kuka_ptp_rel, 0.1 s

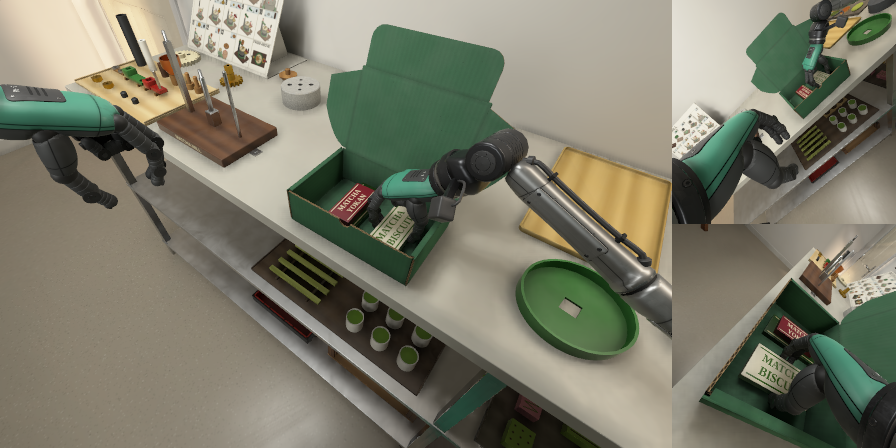R joints 42 37 -38 103 60 -71 -13, 512 -104 873, 0 0 -100, 60 80 0, 53, tips 15 12 125, 23 79 125, 6 80 126, -10 43 56, -22 42 51. L joints 25 55 7 126 84 -88 -11, 423 245 1050, 8 -7 -99, -67 74 -10, 40, tips 15 -20 124, 23 -75 125, 6 -74 125, -10 -40 66, -21 -39 59. Torso joints 253. Base. Head 0 41. Camera 132 1 1304, 67 0 -74, 0 -100 0

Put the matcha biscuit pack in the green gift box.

R: PTP_REL {A1 0.11, A2 0.04, A3 0.03, A4 0.27, A5 -0.04, A6 -0.18, A7 0.22}
R: GRIP(52.8)
R: SET_thumb({thumb_x 0.0, thumb_y -2.3, thumb_z 0.1})
R: SET_index({index_x 0.0, index_y 2.0, index_z 0.0})
R: SET_middle({middle_x 0.0, middle_y 2.1, middle_z 0.1})
L: PTP_REL {A1 4.84, A2 -2.01, A3 -4.26, A4 -0.45, A5 -4.79, A6 0.74, A7 4.69}
L: GRIP(34.3)
L: SET_thumb({thumb_x 0.0, thumb_y 4.9, thumb_z 1.0})
L: SET_index({index_x 0.0, index_y -1.2, index_z 0.0})
L: SET_middle({middle_x 0.0, middle_y -1.0, middle_z 1.0})
L: SET_ring({ring_x -0.9, ring_y -0.4, ring_z 0.7})
L: SET_little({little_x 1.0, little_y 0.0, little_z 1.0})
SET_torso({t1 -1.0})
